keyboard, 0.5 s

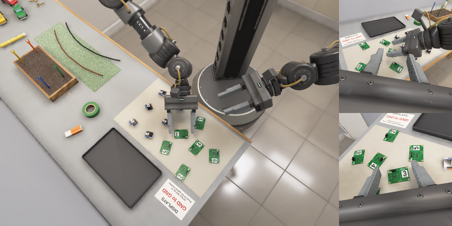R 12 700 287, 0 57 -82, -100 0 0, 65. L 145 586 325, -91 37 -20, -17 12 98, 50. Camera 1556, -4 89 45, 100 4 0

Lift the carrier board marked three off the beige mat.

R> f16 s2
